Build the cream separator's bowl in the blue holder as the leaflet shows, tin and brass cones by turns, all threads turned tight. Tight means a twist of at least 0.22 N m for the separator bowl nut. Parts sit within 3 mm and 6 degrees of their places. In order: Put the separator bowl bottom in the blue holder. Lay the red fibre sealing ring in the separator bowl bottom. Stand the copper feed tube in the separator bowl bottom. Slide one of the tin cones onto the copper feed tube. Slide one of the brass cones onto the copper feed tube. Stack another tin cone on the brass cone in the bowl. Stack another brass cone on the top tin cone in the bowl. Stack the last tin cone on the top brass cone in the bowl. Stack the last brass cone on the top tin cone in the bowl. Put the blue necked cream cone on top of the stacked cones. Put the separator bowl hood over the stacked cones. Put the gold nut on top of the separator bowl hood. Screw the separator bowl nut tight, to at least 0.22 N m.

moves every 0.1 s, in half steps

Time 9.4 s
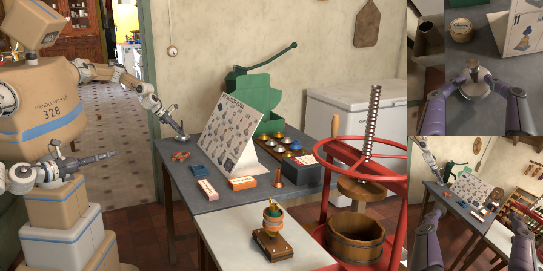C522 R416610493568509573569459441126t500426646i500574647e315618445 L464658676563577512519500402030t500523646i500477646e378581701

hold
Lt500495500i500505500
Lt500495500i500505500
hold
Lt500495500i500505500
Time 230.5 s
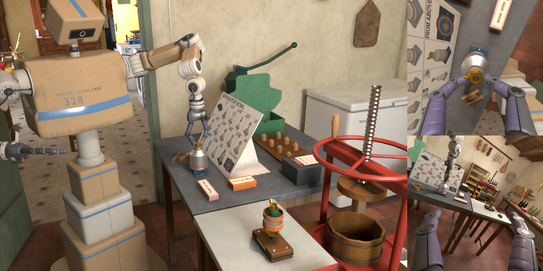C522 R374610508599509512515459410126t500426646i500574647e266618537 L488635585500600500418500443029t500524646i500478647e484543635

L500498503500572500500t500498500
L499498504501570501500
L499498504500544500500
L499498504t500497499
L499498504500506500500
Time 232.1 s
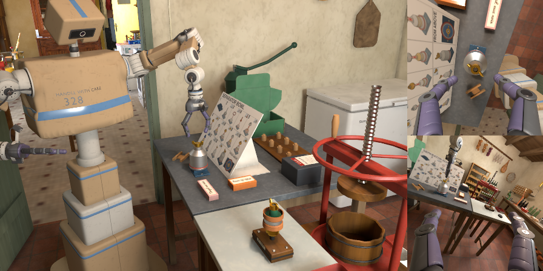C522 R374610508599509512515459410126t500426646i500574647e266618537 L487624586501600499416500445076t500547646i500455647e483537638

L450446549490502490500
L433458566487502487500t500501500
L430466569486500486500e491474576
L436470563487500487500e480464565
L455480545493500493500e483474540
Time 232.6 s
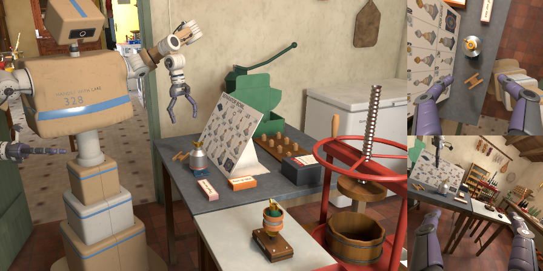C522 R374610508599509512515459410126t500426646i500574647e266618537 L472613600513598487416504445084t500551646i500450646e481529657

L470488530496500496500e491488523
L484494515e496494510
L493496510
hold
hold
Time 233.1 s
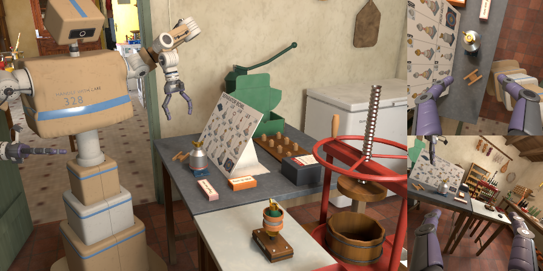C522 R374610508599509512515459410126t500426646i500574647e266617537 L469611604515598485416505445084t500551646i500450646e479527661

L499498501
hold
hold
hold
hold
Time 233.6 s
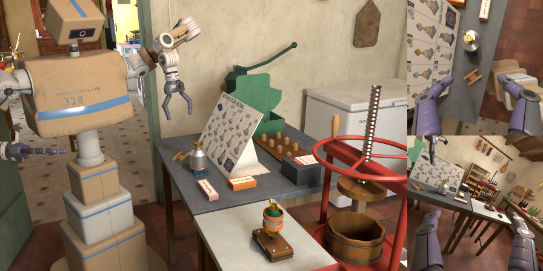C522 R374610508599509512515459410126t500426646i500574647e266617537 L469611604515598485416504445084t500551646i500450646e479527661

hold
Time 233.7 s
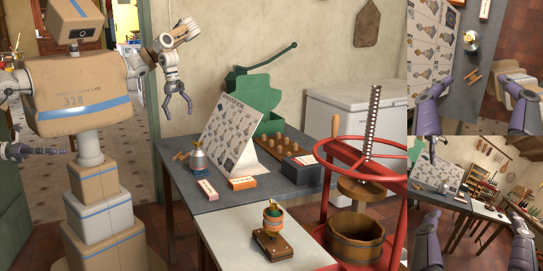C522 R374610508599509512515459410126t500426646i500574647e266617537 L469611604515598485416504445084t500551646i500450646e479527661

hold
hold
hold
hold
hold
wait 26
done
